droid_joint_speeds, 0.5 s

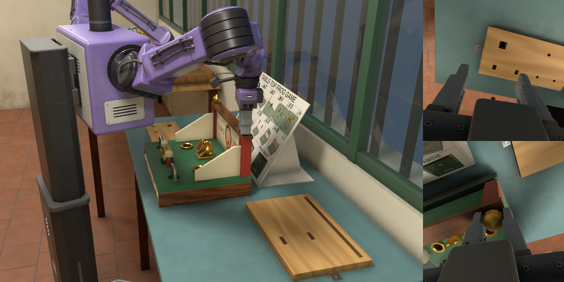R joints 158 62 22 135 -48 -84 103, 364 -260 217, 0 0 -100, -44 -90 0, 27. L joints 165 49 -6 123 -47 -61 31, 401 369 171, 0 0 -100, -20 -98 0, 69. Torso joints 787. Base. Camera -299 -1202 653, 47 80 -38, 86 -50 0

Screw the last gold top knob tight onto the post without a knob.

[0.19, -0.46, -0.26, -0.02, 0.16, 0.46, 1.75, 0.75, 0.00, 0.00, 0.00, 0.00, 0.00, 0.00, 0.00, 0.27, 0.000, 0.000, 0.000, 0.000]
